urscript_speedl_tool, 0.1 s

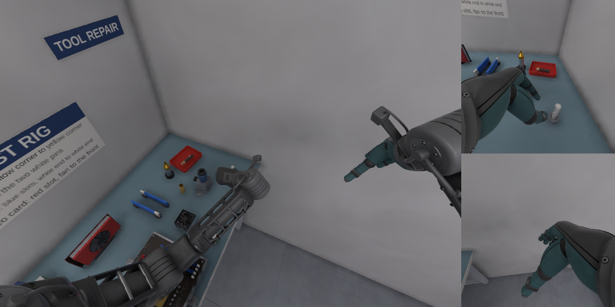R 315 364 283, -24 96 16, 78 9 61, 96, tips 15 -12 123, 21 106 124, 4 106 125, -13 107 122. L -5 636 458, 12 80 58, 98 -1 -20, 16, tips 15 -25 125, 15 -69 125, 7 -43 74, -10 -40 66. Base. Camera 1526, 0 75 67, 100 0 0

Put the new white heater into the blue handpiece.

speedl(in_tool([0.000, 0.000, 0.000, 0.00, 0.00, 0.00]), a=5) # right
rq_move(0) # right
set_thumb([0.000, 0.000, 0.000]) # right
set_index([0.000, 0.000, 0.000]) # right
set_middle([0.000, 0.000, 0.000]) # right
set_ring([0.000, 0.000, 0.000]) # right
speedl(in_tool([0.000, 0.000, 0.000, 0.00, 0.00, 0.00]), a=5) # left
rq_move(212) # left
set_thumb([0.000, 0.000, 0.000]) # left
set_index([0.000, 0.000, 0.000]) # left
set_middle([0.000, 0.000, 0.000]) # left
set_ring([0.000, 0.000, 0.000]) # left
set_base([0.000, 0.000, 0.00])
